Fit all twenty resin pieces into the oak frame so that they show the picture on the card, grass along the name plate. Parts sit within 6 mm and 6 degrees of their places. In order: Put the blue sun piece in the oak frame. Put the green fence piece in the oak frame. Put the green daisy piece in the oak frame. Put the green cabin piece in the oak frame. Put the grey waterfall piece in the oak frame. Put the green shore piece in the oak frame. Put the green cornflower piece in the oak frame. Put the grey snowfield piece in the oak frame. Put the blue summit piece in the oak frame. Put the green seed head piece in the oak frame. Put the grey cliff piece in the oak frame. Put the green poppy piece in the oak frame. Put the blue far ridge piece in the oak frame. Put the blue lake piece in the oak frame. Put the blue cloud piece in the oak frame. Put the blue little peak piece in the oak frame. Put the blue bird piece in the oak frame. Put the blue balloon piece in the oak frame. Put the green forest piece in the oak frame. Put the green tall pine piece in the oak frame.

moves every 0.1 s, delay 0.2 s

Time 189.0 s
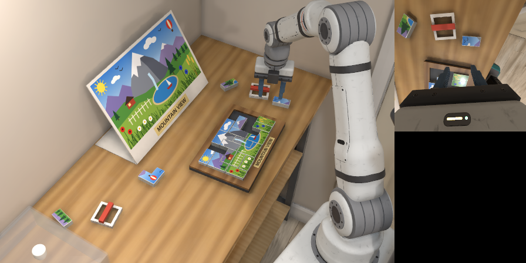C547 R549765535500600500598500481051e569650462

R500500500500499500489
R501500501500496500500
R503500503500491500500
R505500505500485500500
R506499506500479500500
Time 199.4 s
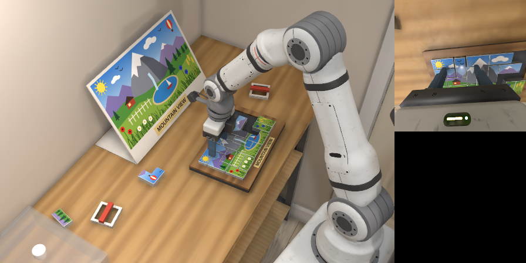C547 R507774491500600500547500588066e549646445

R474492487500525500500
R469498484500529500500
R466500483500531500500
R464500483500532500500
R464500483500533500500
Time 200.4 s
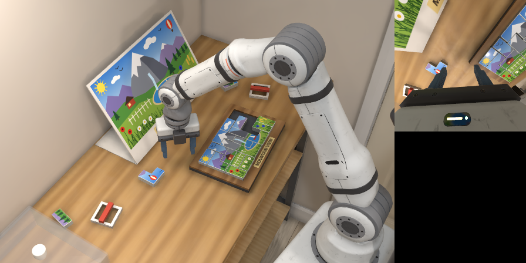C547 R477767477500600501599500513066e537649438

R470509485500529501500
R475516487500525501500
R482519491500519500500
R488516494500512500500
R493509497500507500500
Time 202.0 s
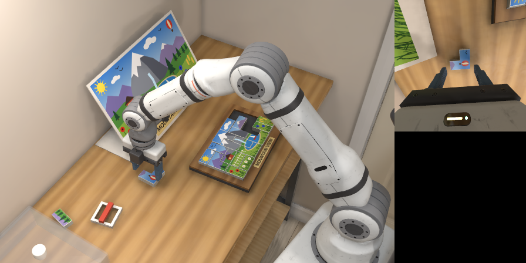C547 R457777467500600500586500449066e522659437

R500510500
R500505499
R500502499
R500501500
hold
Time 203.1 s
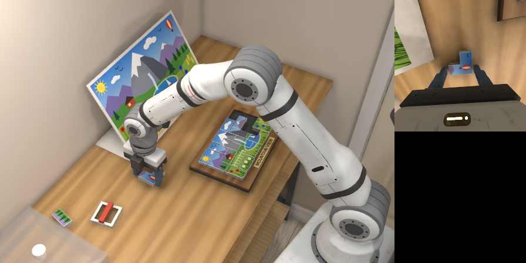C547 R457782467500600500585500448058e520661438

hold
R501499500500500500494
R501494500
R501486500
R502474502500497500500
R505465504500493500500
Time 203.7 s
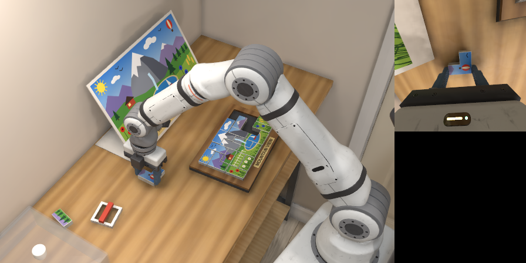C547 R457780467500600500585500448055e521660437

R510465508499487500500
R514471512499481500500
R519482518500474500500
R523492521501468500500
R526498523500466500500
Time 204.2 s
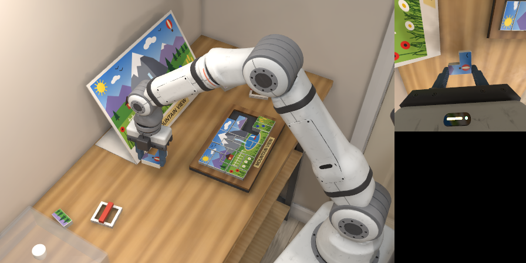C547 R462765472500600500596500474055e530653436

R526499524500466500500
R527500524500466499500
R527500523501465499500
R526500523501465500500
R526500523500465500500
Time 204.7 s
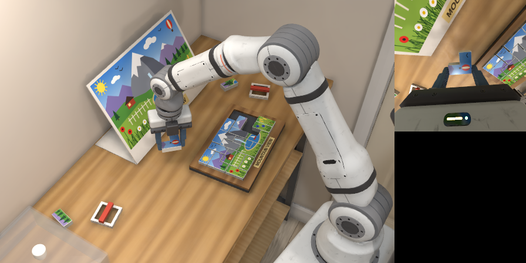C547 R475765484500600500596500529055e536651440

R526499524500466500500
R527500524500466500500
R527500524501465500500
R527500524501465500500
R526499524500465499500
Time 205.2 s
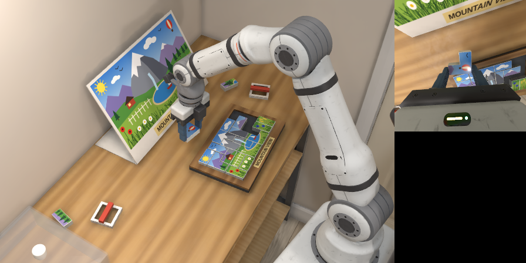C547 R490765497500600500556500583055e544649446

R526499523500466499500
R526500524501466500500
R526500524501465500500
R527499524500465500500
R526499523500465500500
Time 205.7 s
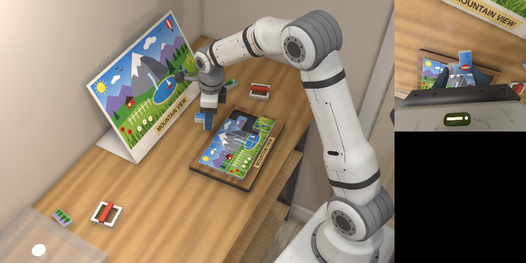C547 R502765508500600500503500600055e548649450

R526500523500466500500
R527500523501466500500
R527500524501465500500
R525501523501466500500
R522506520500470500500
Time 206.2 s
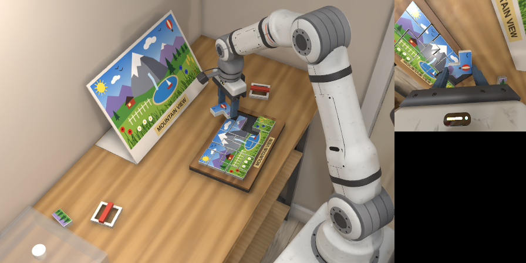C547 R516765521500600500444500583055e554650456

R518512516500474500500
R513517512500480500500
R509517508501487500500
R504514504501494499500
R501508501500498500500
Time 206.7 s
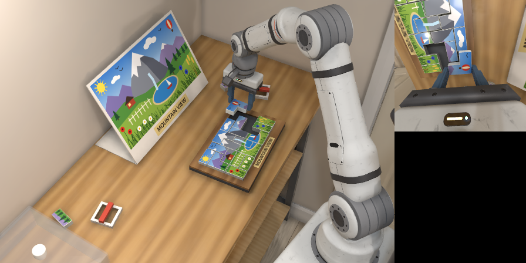C547 R526771530500600500412500547055e557654464

R500504500
R500502500500500500500
R500501500
hold
hold
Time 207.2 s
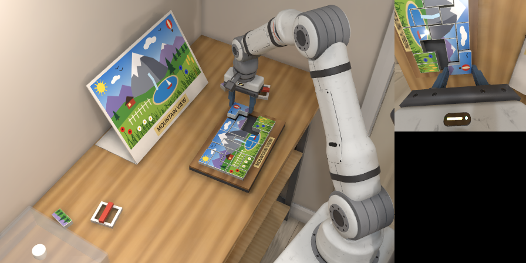C547 R526774530500600500411500545055e557655465

hold
R501500500
R501501501
R501503501
R500505500
R500505499
R500505497
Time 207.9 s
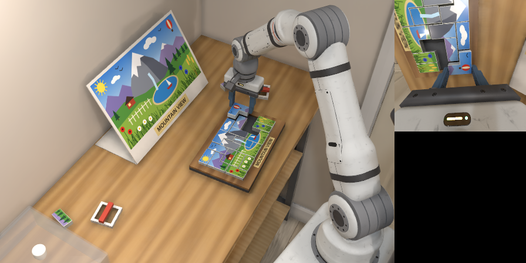C547 R527774530500600500411500546055e557655465

R500505498
R500505499
R500505500
R500504500
R500503500
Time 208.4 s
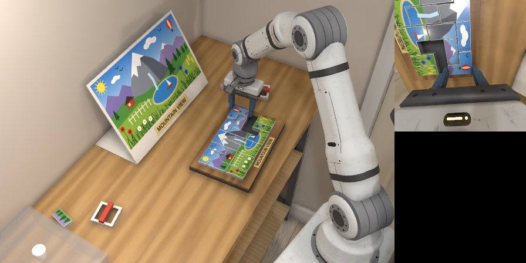C547 R526777530500600500411500546055e556656466

hold
hold
hold
R501500500500500500512
hold
R500500500
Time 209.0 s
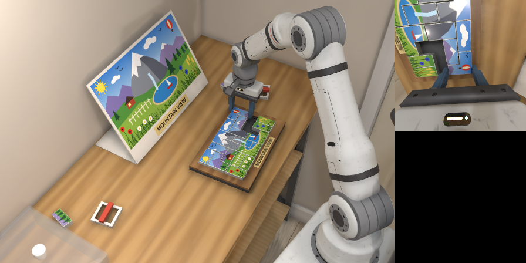C547 R526779530500600500411500546055e556657467

hold
R500498500
R500493500
R498485498
R493475494
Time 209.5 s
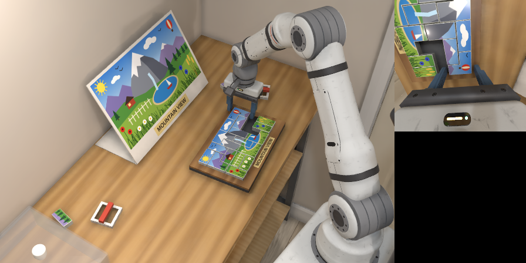C547 R527778530500600500411500546067e556656467

R486470489500501500500
R478476482499502501500
R469486476498503501500
R460495470498503501500
R454499464499503500500
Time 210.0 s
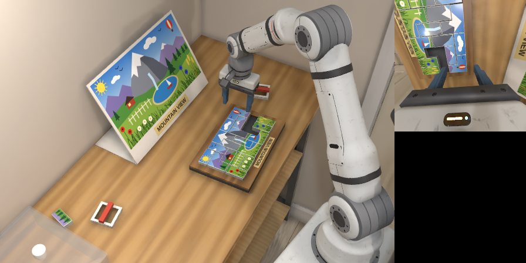C547 R521767526500600500412500547067e556652460

R450500461499503501500
R448500460498503501500
R447500460498504501500
R447500459498504501500
R448499459498503502500
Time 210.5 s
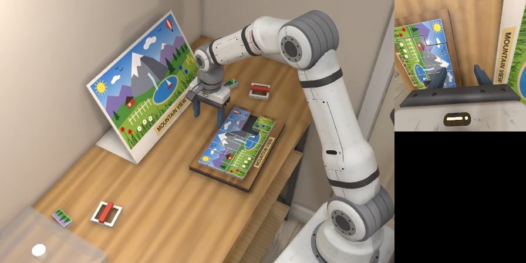C547 R497766507499600498414500552067e546651452

R448499459498503502500
R447500459498504501500
R447500459499504501500
R447500460499503502500
R448499460498503502500
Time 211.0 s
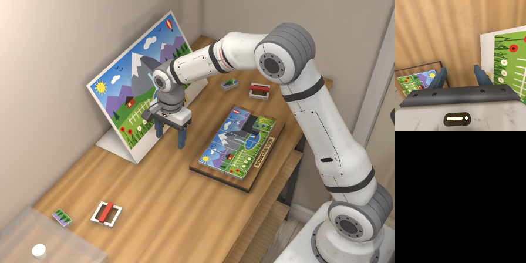C547 R470766486497600495418500557067e534654444

R447500460498503501500
R447500460498504501500
R447500459498504502500
R448499460498503502500
R447499460499503502500
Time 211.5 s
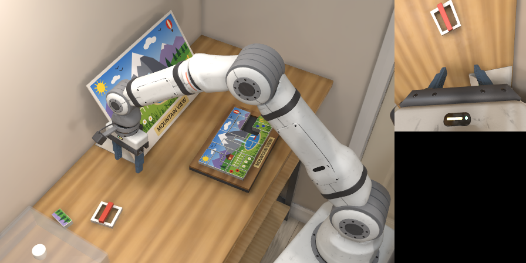C547 R439766463495600493422501563067e517663435

R448501460499503502500
R451503462499504502500
R457508467498503501500
R464516473498503501500
R473522480
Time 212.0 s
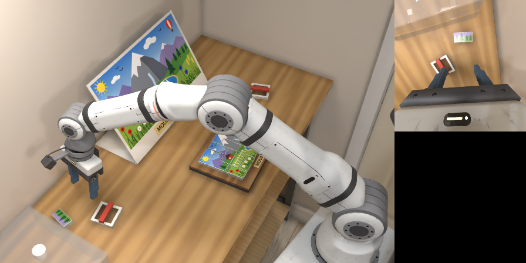C547 R415767444492599492426500567067e504674428

R482519486500502502500
R490512492
R496505497
hold
hold
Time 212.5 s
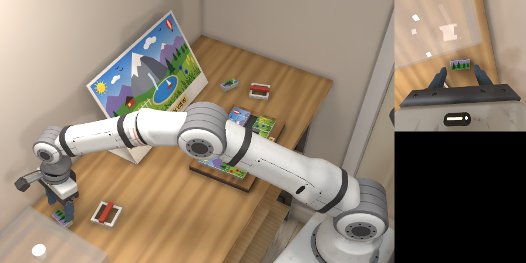C547 R402775434490599491429500570067e495688424

R500499500
hold
hold
R500505499
R500510499
R500514499499499500500
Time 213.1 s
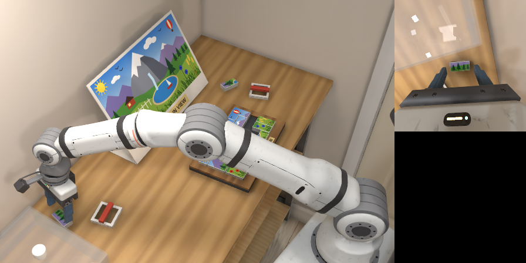C547 R402776434490599490429500570067e495688424

R500514499
R500511500
R500506500
hold
hold
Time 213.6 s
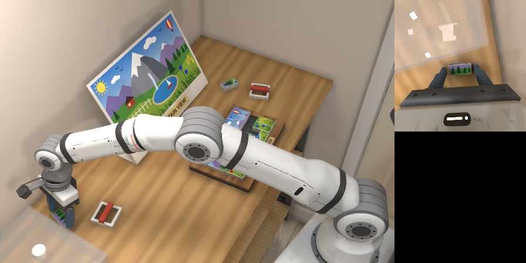C547 R402782433490599489428500569067e494690424

hold
R500500500501500500483
hold
hold
hold
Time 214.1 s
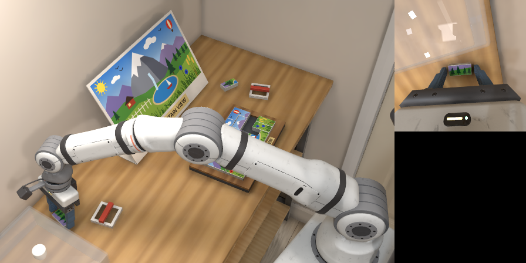C547 R402782434490599490428499569063e494691424

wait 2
R500498500500500500495
R500493500
R501486500
R505474502500502500500
R510465506500503499500
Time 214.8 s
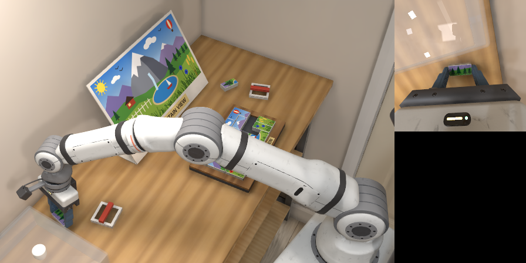C547 R402781434490599490428500569055e494690424

R518464512500506499500
R526472517499509500500
R536483524499512500500
R545493530500513500500
R551499534500514499500
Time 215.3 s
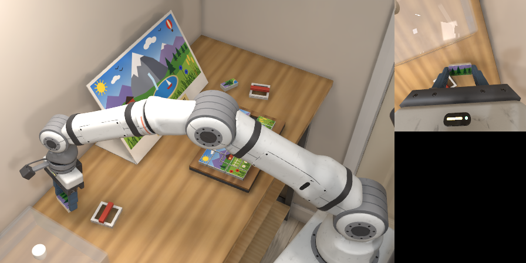C547 R410765439489599491436500577055e505674427

R555499536500514499500
R556499537500515499500
R556500537501515499500
R556500536501514499500
R556500537500514500500
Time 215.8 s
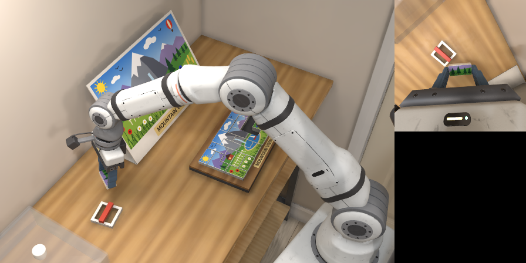C547 R435764456487599493455500589055e519660432

R556499537500515500500
R556500537500515499500
R556500537500514499500
R556500537500514499500
R556500537500515499500
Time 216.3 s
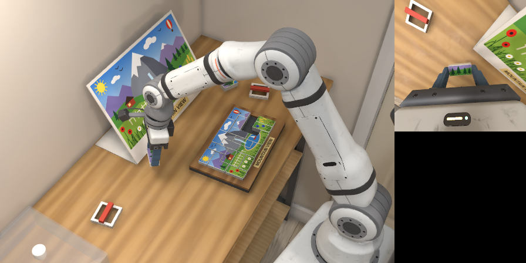C547 R467765477486599497483500599055e539649439

R556500537501515499500
R556499538501515500500
R556499538500515500500
R556500538500515499500
R555500537500514499500
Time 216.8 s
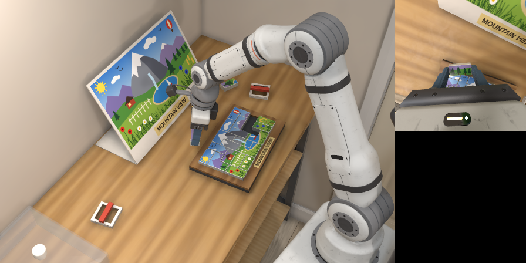C547 R496764496485599501510500600055e553644444

R553500536500514499500
R551501534501514499500
R544506530501513499500
R535511525500512499500
R525516518500509500500
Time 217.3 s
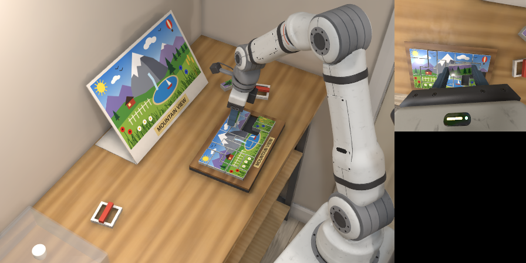C547 R524765514487599505535500594055e563644450

R516518512500506500500
R509514506
R503509503
R500505500
hold
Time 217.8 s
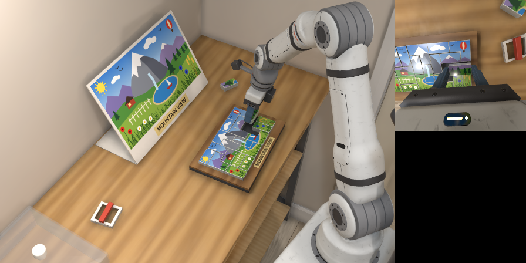C547 R534772521487599506545501589055e565647456

R500501500
hold
hold
hold
hold
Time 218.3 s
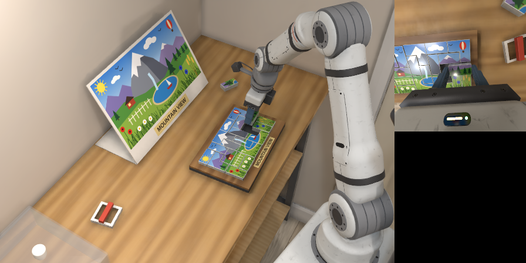C547 R534774521488599506545500589055e564648457

hold
R500501499
R500503499
R500504499
R500505500
R500505500
R500506500
R500505500
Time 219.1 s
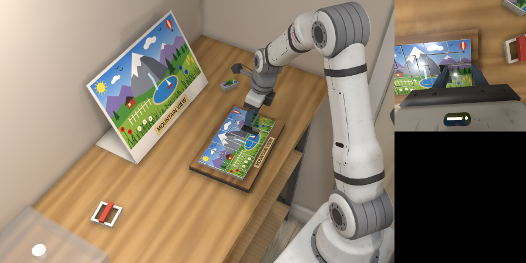C547 R534776521488599506545500589055e564649458

R500505501
R501504502
R501503501
hold
hold
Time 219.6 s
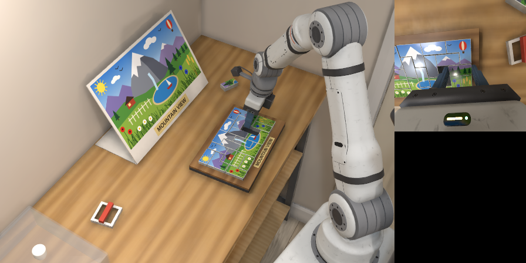C547 R534778521488599506545500589055e563650460

R500500500
hold
hold
R500500500500500500512
hold
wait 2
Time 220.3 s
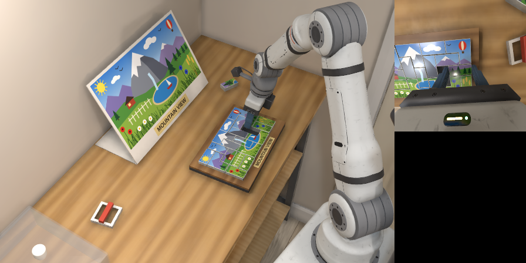C547 R534778521488599506545500589063e563650460

R500497500
R500492500
R499484503500501500500
R498477508500503499500
R495477516499506498500
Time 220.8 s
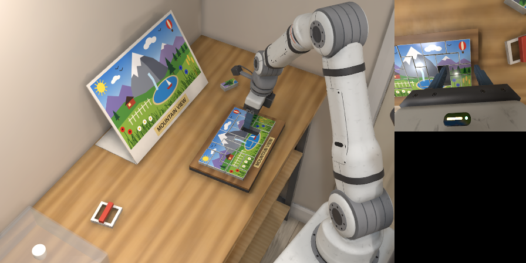C547 R534775522488599506546500589067e564649459

R492484524499508498500
R490493533498510498500
R487497541498513497500
R486499547498515497500
R484500549498515497500
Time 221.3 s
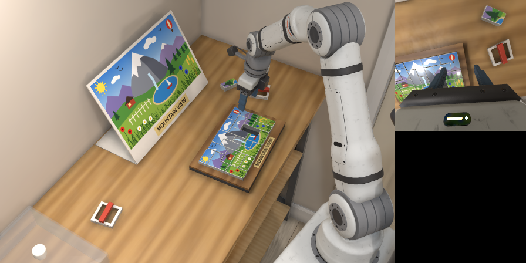C547 R530768534492600505557500582067e563650461

R485500548498515497500
R485500546498515497500
R486503541498513498500
R489509534498511499500
R492513526499508499500
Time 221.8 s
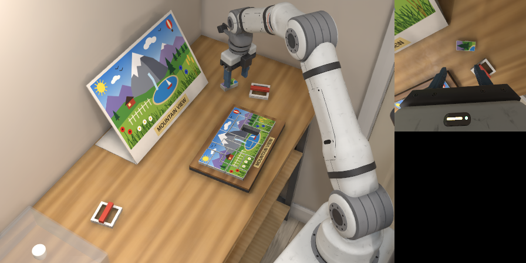C547 R522768558498600502577500563067e556666477

R495515517499506499500
R497513509
R499509503
R500504501
R500502500
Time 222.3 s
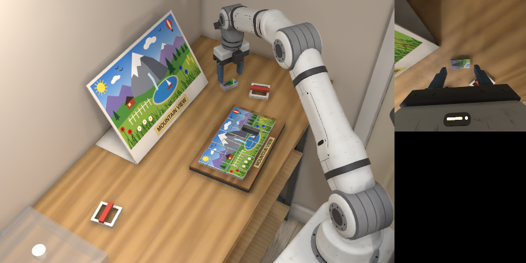C547 R519775568500600500584500555067e551681488

R500502500
hold
hold
hold
R500504500
R500509500
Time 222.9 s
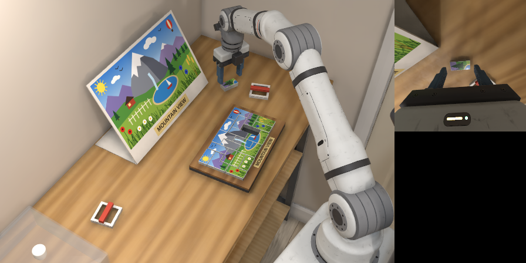C547 R519776568500600500584500555067e551682488

R500513500
R500513501
R500510500
R500506500
hold
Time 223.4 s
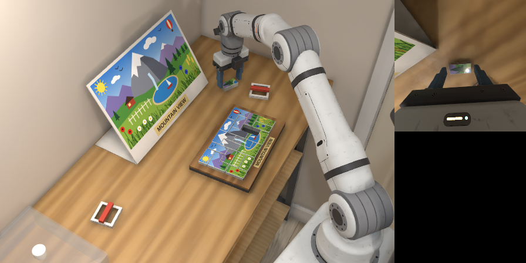C547 R519781568500600500584500555067e551684489

hold
hold
R500500500500500500484
hold
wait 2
R500499500
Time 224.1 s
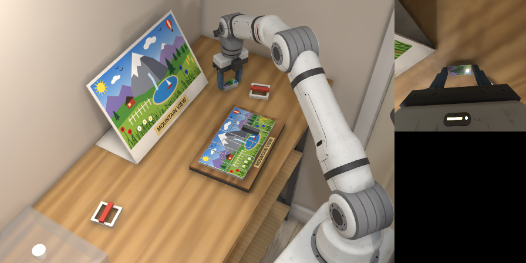C547 R519782568500600500584500555058e551685490

hold
R500496500500500500494
R500492500
R501482498500501500500
R502472494500503500500
R503466487500507500500
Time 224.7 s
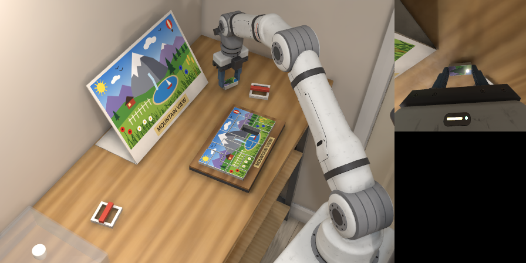C547 R519780568500600500584500555055e551684489

R505469479500511500500
R507478469500516500500
R509488460500521500500
R511495453499524500500
R512499450499525500500
